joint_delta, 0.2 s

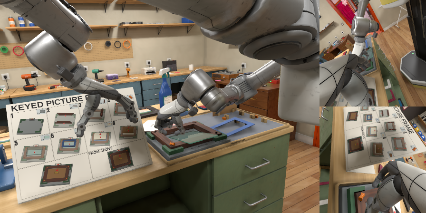R joints 55 12 -80 117 12 -105 63, 487 105 955, 19 -27 -94, 86 51 3, 15, tips 16 29 122, 18 73 124, 7 47 80, -11 43 71. L joints 72 100 -79 124 133 -57 -69, 447 366 1068, 0 0 -100, 5 100 0, 104, tips 7 24 126, 25 -126 126, 7 -127 126, -12 -127 123. Torso joints 796. Base. Camera -61 605 1266, 74 -61 -26, -65 -76 -7

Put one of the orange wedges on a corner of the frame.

R492495477477482504525501t500500500i500499500m500500500r500500500 L500499500500499501501499t500501500i501500499m500500500r500499500 B500500500
